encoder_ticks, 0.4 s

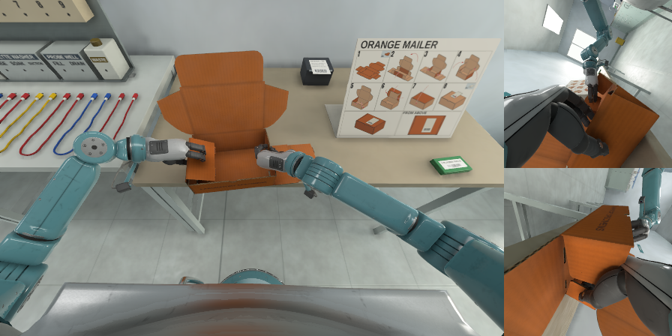R joints 37 33 -57 115 12 -37 -39, 526 -42 46, 87 3 -49, -3 100 0, 0, tips 13 39 124, 21 49 125, 4 51 125. L joints 19 41 -13 113 92 -60 -72, 465 162 77, 39 -40 -83, -3 90 -44, 38, tips 15 -3 125, 21 -58 124, 4 -55 124. Torso joints 259. Base. Head 1 57. Camera 158 1 500, 55 1 -84, 2 -100 0
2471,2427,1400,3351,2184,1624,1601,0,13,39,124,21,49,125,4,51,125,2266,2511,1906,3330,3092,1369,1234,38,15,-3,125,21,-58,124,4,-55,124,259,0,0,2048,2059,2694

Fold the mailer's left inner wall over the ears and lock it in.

2468,2427,1400,3347,2177,1629,1600,0,20,78,102,19,26,111,5,39,118,2307,2524,1844,3379,2947,1366,1347,34,15,-7,125,21,-56,123,4,-55,124,259,0,0,2048,2059,2694
